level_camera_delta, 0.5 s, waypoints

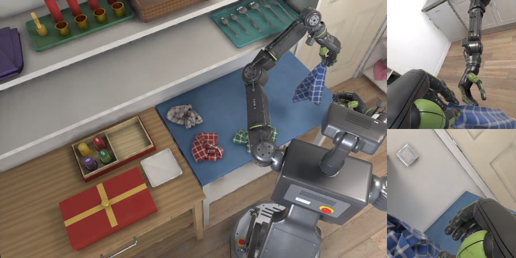R 623 1205 924, -94 22 28, 29 0 96, 24, tips 15 28 124, 21 67 126, 4 66 125, -12 66 121, -28 68 109. L 515 991 956, 5 100 -1, -95 5 32, 0, tips 18 -49 122, 21 -63 125, 4 -46 125, -12 -51 121, -28 -53 110. Base. Camera 2206, -3 84 54, 100 4 0

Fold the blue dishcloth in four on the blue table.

R469491484500473504497t500501500i500498500m500499500r500500500l500500500 L499500500500500500501t497495498i500503499m500502499r500500500l500500500 B500500500
